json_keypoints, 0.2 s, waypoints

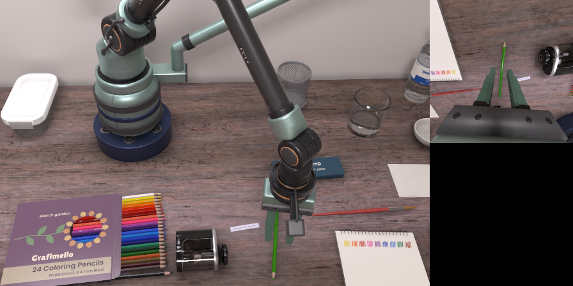R 314 287 46, -1 -1 -100, -19 -98 1, 26. Camera 728 145 726, -69 4 -72, 5 100 1
{"arm": {"points": [314.7, 287.5, 166.1, 318.4, 309.4, 45.9, 309.5, 264.2, 46.3]}}

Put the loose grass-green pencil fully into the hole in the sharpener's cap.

{"arm": {"points": [314.9, 288.0, 165.5, 318.7, 310.3, 45.4, 309.7, 265.2, 45.6]}}
